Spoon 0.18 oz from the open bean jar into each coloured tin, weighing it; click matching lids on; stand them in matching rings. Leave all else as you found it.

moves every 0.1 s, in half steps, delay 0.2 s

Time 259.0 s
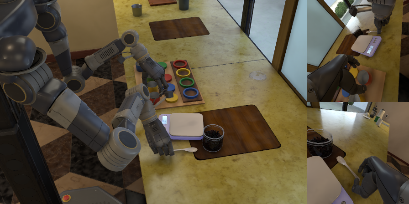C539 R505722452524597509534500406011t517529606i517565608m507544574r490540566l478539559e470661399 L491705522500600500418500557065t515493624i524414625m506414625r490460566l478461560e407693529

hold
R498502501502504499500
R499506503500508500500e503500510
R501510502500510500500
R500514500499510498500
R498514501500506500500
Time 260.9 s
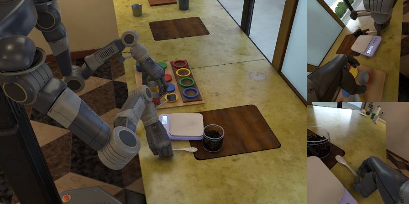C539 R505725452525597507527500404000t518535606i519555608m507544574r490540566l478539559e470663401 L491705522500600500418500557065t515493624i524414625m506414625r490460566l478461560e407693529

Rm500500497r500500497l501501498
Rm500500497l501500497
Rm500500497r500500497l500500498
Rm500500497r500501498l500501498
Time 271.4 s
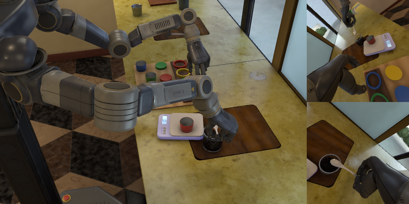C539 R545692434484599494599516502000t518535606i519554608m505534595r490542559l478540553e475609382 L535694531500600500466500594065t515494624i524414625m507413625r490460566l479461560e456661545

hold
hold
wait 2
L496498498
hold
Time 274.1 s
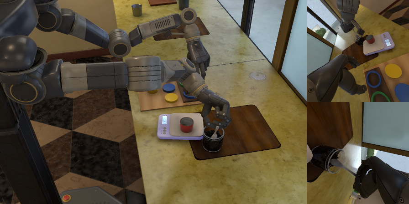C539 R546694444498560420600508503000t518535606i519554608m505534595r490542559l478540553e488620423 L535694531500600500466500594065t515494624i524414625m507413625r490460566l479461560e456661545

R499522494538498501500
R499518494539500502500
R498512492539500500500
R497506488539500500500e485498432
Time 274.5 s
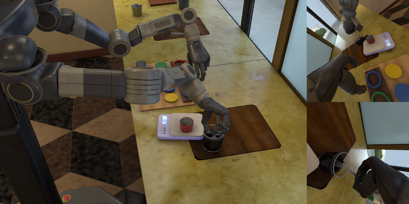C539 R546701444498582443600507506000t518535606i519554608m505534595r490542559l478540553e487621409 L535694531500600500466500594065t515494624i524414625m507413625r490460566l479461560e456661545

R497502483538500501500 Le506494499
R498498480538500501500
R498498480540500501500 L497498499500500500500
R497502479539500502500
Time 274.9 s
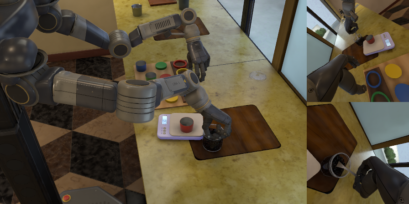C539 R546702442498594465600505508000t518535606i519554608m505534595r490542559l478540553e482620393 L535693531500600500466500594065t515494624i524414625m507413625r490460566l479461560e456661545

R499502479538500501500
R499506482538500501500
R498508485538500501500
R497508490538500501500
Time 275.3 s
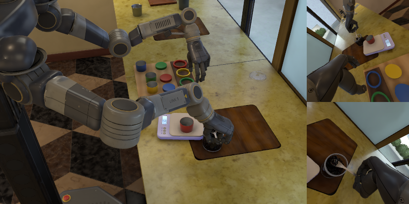C539 R546703439497600498600503509000t518535606i519554608m505534595r490542559l478540553e474625379 L535694531500600500466500594065t515494624i524414625m507413625r490460566l479461560e456661545

R498508492535500500500
R497506495525500499500e481522484
R497502499516500500500
R498500501
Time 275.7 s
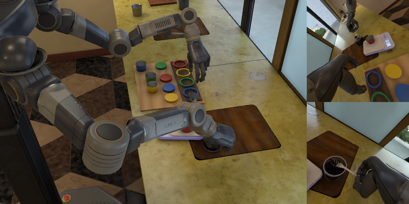C539 R546705438496597523600501510000t518535606i519554608m505534595r490542559l478540553e466632371 L535694531500600500466500594065t515494624i524414625m507413625r490460566l479461560e456661545

hold
hold
hold
hold
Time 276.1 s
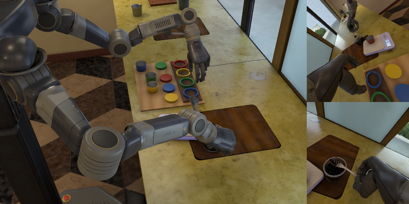C539 R546705438496596526600501510000t518535606i519554608m505534595r490542559l478540553e465633371 L535694531500600500466500594065t515494624i524414625m507413625r490460566l479461560e456661545

hold
R490498503
R484498508
R475498513
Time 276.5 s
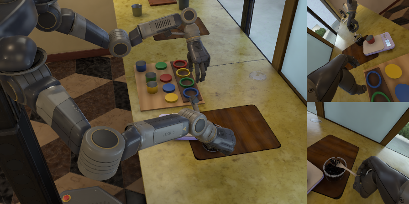C539 R546705438496596526600501510000t518535606i519554608m505534595r490542559l478540553e465633371 L535694531500600500466500594065t515494624i524414625m507413625r490460566l479461560e456661545

R467496520497500499500
R461496524
R458498523496500500500
R458498523496500500500
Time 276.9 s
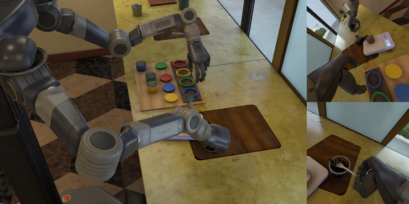C539 R541705441497597525600501510000t518535606i519554608m505534595r490542559l478540553e464633369 L535694531500600500466500594065t515494624i524414625m507413625r490460566l479461560e456661545

R458498523497500499500e500500500
R460496522497500499500e500502500
R460496522496498500500e501504502
R462496523494498501500e506502506
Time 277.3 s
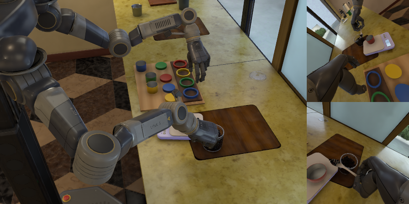C539 R531704446497597522600501510000t518535606i519554608m505534595r490542559l478540553e463634368 L535694531500600500466500594065t515494624i524414625m507413625r490460566l479461560e457661545

R467494520490500499500e512500512
R477490516481500500500e525490522
R485486514472500500500e541476536
R493480511467500499500e549466547
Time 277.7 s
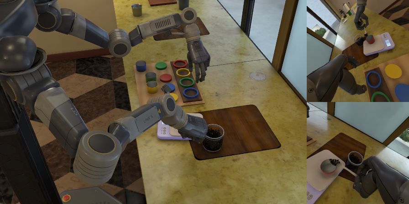C539 R525704450497599516600501510000t518535606i519554608m505534595r490542559l478540553e465634371 L535694531500600500466500594065t515494624i524414625m507413625r490460566l479461560e456661545

R496480512464500498500e552462555
R497480514461500500500
R498478515459500501500
R498476520458500500500
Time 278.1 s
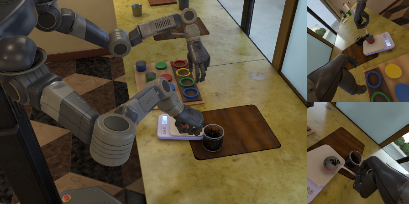C539 R524700451498599490600503509000t518535606i519554608m505534595r490542559l478540553e476626383 L535694531500600500466500594065t515494624i524414625m507413625r490460566l479461560e456661545

R498472524454500497500
R498470527451500499500e539470612
R495472531451500499500
R497474534451500499500
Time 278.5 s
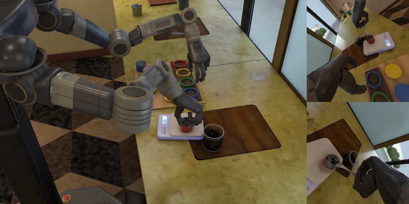C539 R524694454498590457600506508000t518535606i519554608m505534595r490542559l478540553e486620404 L535694531500600500466500594065t515494624i524414625m507413625r490460566l479461560e456661545

R498478536451500499500
R496484533457500498500
R495488526464498498500
R496484516477498500500 L496498498
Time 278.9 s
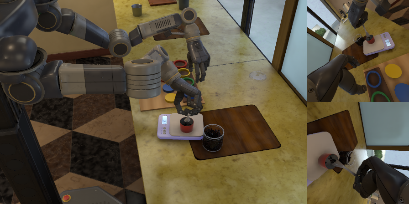C539 R524688461498569427600508505000t518535606i519554608m505534595r490542559l478540553e488619428 L535694531500600500466500594065t515494624i524414625m507413625r490460566l479461560e456661545

R499478505488500500500e498492527
R504470495495500499500e498476508
R511464484497500499500e501478495
R528470469e504486479
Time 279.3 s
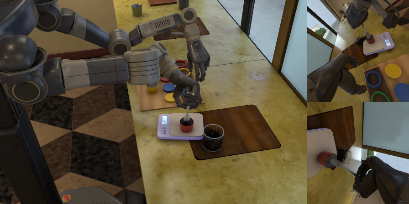C539 R524683464499556417600508504000t518535606i519554608m505534595r490542559l478540553e487617435 L535694531500600500466500594065t515494624i524414625m507413625r490460566l479461560e456661545

R541484456498500501500e503488470
R551494448
R554498446499500498500
R555502448
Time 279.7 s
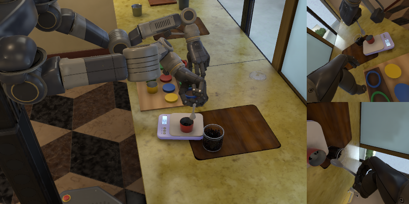C539 R531678457499555416600509504000t518535606i519554608m505534595r490542559l478540553e488614429 L535694531500600500466500594065t515494624i524414625m507413625r490460566l479461560e456661545

R552506450
R539518460
R527532475e502520503
R514544492
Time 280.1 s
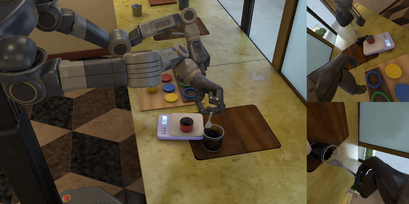C539 R543680446499554416600508503000t518535606i519554608m505534595r490542559l478540553e488616423 L535694531500600500466500594065t515494624i524414625m507413625r490460566l479461560e456661545

R502550503
R496546505504500500500
R497540502513500499500
R498532497525500499500
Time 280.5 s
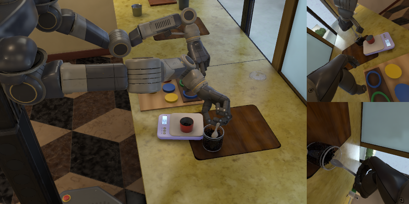C539 R546691445498555417600508503000t518535606i519554608m505534595r490542559l478540553e488622425 L535694531500600500466500594065t515494624i524414625m507413625r490460566l479461560e456661545

R498526492533500501500e499498456
R498524492536500502500
R497522495538498501500
R497516495539500500500
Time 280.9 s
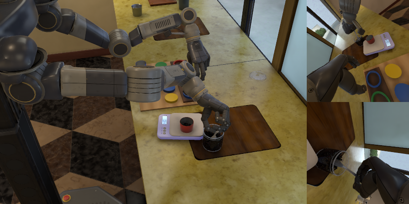C539 R546698444498570429600507505000t518535606i519554608m505534595r490542559l478540553e488622416 L535694531500600500466500594065t515494624i524414625m507413625r490460566l479461560e456660545

R498508492539500500500
R497504488538500501500
R499500482538500501500e479504433
R499498479538500501500e473506432
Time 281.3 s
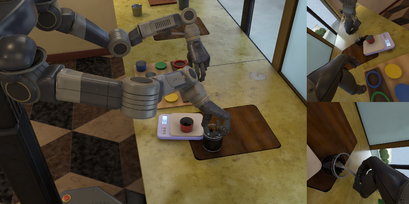C539 R546702444498588452600506507000t518535606i519554608m505534595r490542559l478540553e484624400 L535694531500600500466500594065t515494624i524414625m507413625r490460566l479461560e456661545

R497498479538500501500e468514431
R497502479538500501500e465518435
R499502479538500501500e465518442
R499502482538500501500
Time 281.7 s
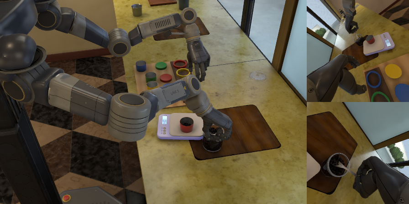C539 R546703440498598483600504509000t518535606i519554608m505534595r490542559l478540553e477626385 L535694531500600500466500594065t515494624i524414625m507413625r490460566l479461560e456661545

R497506488538500501500
R497510490538500501500
R498508492533500501500
R497506495525500499500
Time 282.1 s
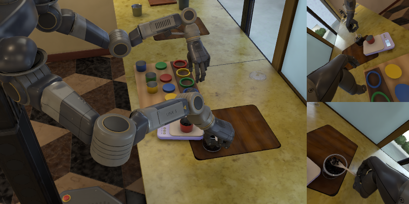C539 R546704438497600508599502510000t518535606i519554608m505534595r490542559l478540553e468632374 L535694531500600500466500594065t515494624i524414625m507413625r490460566l479461560e456661545

R499504498516500500500
R498502501507500500500
hold
hold
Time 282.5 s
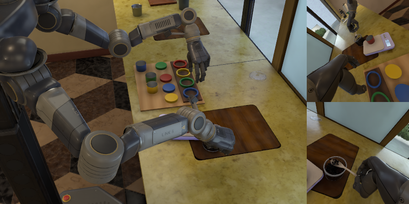C539 R546705438497597525599501510000t518535606i519554608m505534595r490542559l478540553e464637371 L535694530500600500466500594065t515494624i524414625m507413625r490460566l479461560e456661545

hold
hold
R490498503e504494502
R484498508
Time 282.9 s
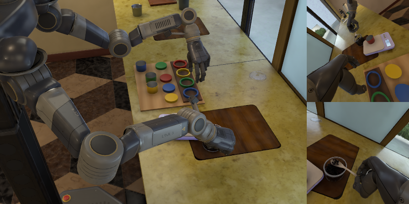C539 R546705438497597525600501510000t518535606i519554608m505534595r490542559l478540553e464637371 L535694531500600500466500594065t515494624i524414625m507413625r490460566l479461560e456661545

R473496514497500499500
R465496519
R461496521497500499500
R460498522497500499500
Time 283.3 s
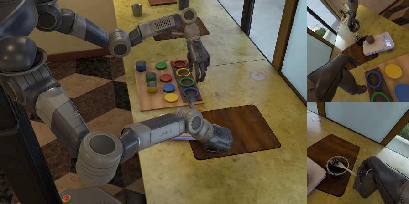C539 R541705440497597524600501510000t518535606i519554608m505534595r490542559l478540553e463636369 L535694531500600500466500594065t515494624i524414625m507413625r490460566l479461560e456661545

R458498523497500499500
R458496523497500499500e501500502
R461496524497498499500
R461496524496498500500
